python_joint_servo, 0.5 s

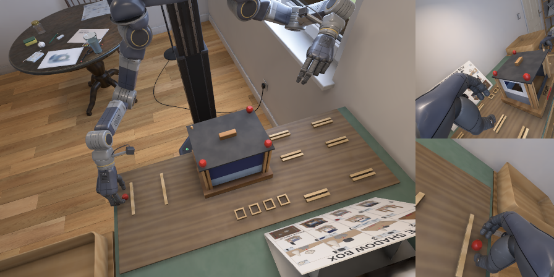R joints 76 32 -58 85 28 -65 -1, 495 -447 899, 0 0 -100, 96 -27 0, 38, tips 14 21 124, 24 73 125, 7 73 125, -10 40 66, -21 39 60. L joints 92 63 -63 106 108 -76 -26, 414 297 1156, 13 -39 -91, -76 55 -35, 38, tips 15 -20 124, 24 -73 125, 6 -74 126, -10 -40 66, -22 -39 60. Torso joints 667. Base. Camera 953 -127 1708, -59 7 -80, 27 95 -12
right.servo_j([1.328, 0.558, -1.014, 1.486, 0.490, -1.136, -0.013])
right.gripper.move(0.038)
right.move_thumb(0.014, 0.021, 0.124)
right.move_index(0.024, 0.073, 0.125)
right.move_middle(0.007, 0.073, 0.125)
right.move_ring(-0.010, 0.040, 0.066)
right.move_little(-0.021, 0.039, 0.060)
left.servo_j([1.606, 1.105, -1.105, 1.842, 1.891, -1.335, -0.448])
left.gripper.move(0.038)
left.move_thumb(0.015, -0.020, 0.124)
left.move_index(0.024, -0.073, 0.125)
left.move_middle(0.006, -0.074, 0.126)
left.move_ring(-0.010, -0.040, 0.066)
left.move_little(-0.022, -0.039, 0.060)
torso.move(0.667)
base.move(0.000, 0.000, 0.000)

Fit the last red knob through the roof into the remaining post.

right.servo_j([1.331, 0.524, -1.022, 1.451, 0.468, -1.079, -0.035])
right.gripper.move(0.037)
right.move_thumb(0.015, 0.021, 0.124)
right.move_index(0.024, 0.074, 0.125)
right.move_middle(0.007, 0.074, 0.125)
right.move_little(-0.022, 0.039, 0.060)
left.move_index(0.024, -0.074, 0.125)
left.move_little(-0.021, -0.039, 0.059)
